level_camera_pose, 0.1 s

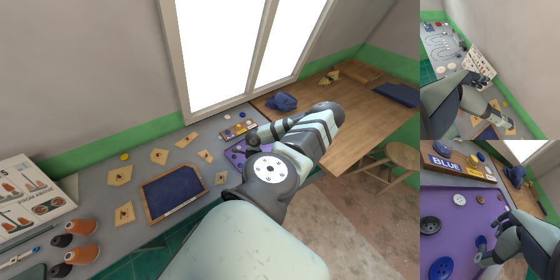R 227 680 380, 0 100 0, 59 0 81, 27, tips 13 13 91, 13 67 92, 5 37 62, -8 34 55. L -399 81 98, 7 56 82, 89 -40 20, 81, tips 13 10 103, 18 -89 104, 3 -89 105, -11 -90 102. Base. Head -50 54. Camera 706, 0 81 59, 100 0 0
R557670345500600500559500581027t500500500i500500500m500500500r500500500 L400520274507556582589460520081t500500500i500500500m500500500r500500500 B500500500 E500500

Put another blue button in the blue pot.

R558673344500600500559500580026 L400520275507556583589460520081
